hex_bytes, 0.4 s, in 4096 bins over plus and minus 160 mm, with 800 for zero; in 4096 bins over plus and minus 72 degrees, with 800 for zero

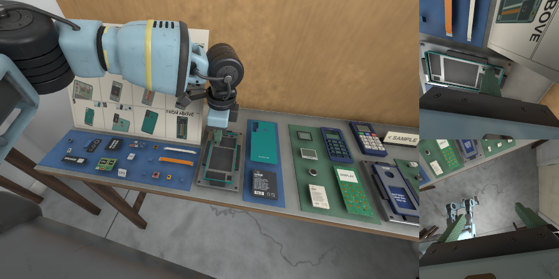R 433 130 -50, 0 100 0, 96 0 -28, 110. L 24 382 333, -1 100 -1, 17 1 98, 0. Base. Head 16 50. Camera 415, 0 77 64, 100 0 0

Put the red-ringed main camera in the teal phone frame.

8008008008008008000009F84707917F48047F8C37800800800800800
